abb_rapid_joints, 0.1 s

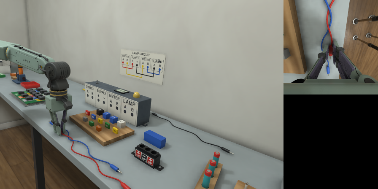R joints -50 104 91 135 -99 -80 -162, 552 -102 19, 0 0 -100, -98 19 0, 11. Torso joints 619. Base. Camera 110 -703 392, 85 45 -27, 48 -87 9
MoveAbsJ [-50.3,103.8,90.7,134.6,-99.4,-79.9,-162.3], vmax, fine, tool0;
g_MoveTo 10.6;
Set_torso [618.8];
Set_base [0.0,0.0,0.0];

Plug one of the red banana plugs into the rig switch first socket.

g_MoveTo 0.3;
Set_base [0.1,0.2,0.0];
